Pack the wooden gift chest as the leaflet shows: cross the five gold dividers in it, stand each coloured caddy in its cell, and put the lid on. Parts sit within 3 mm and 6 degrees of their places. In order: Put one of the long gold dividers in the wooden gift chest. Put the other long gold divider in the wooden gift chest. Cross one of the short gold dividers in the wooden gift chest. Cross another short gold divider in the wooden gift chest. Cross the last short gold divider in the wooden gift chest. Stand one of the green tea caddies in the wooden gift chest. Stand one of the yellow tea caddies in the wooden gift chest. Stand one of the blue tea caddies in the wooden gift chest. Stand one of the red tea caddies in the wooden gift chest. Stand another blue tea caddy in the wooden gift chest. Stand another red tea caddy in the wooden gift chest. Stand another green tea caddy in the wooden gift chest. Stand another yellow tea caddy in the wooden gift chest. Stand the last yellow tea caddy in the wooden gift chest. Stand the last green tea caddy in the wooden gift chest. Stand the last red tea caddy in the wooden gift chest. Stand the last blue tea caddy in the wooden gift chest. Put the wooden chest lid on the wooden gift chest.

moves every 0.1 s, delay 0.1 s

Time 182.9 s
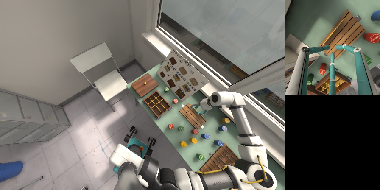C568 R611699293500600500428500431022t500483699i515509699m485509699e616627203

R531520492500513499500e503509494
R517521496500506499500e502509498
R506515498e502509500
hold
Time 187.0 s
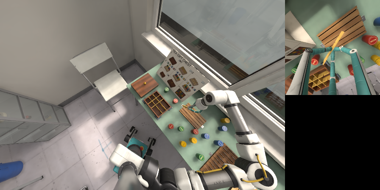C568 R594696295500600500462500408000t500493698i503503699m496503699e615625209

R462498504500477500500e495495515
R462498504500477499500
R462499504500477499500
R463499504500477499500
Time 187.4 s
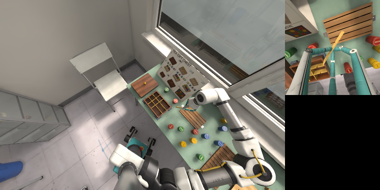C568 R581696296501600500488500401000t500493698i503503699m496503699e613623214

R462499504500477499500
R462499504500477499500
R461499504500477499500
R460499504500477499500
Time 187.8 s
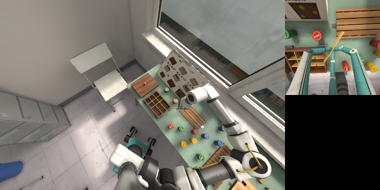C568 R569696297502600500515500401000t500493698i503503699m496503699e610622221

R459499504501477499500
R458499504501477498500e488495523
R456499504501477498500e486495525
R454500505501478499500e484495527
